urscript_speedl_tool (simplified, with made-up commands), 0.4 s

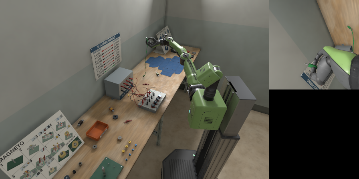R 106 628 1619, -88 -47 -3, -46 85 26, 1, tips 19 34 106, 20 55 108, 7 45 63, -10 44 56. Base. Camera 1059, -1 61 79, 100 1 0

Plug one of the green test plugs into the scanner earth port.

speedl(in_tool([-0.190, 0.111, -0.024, 0.04, -0.56, 0.44]), a=5)
rq_move(255)
set_thumb([0.001, 0.007, -0.005])
set_index([0.003, -0.010, -0.007])
set_middle([0.000, 0.000, 0.000])
set_ring([0.000, 0.000, 0.000])
set_base([0.000, 0.000, 0.000])
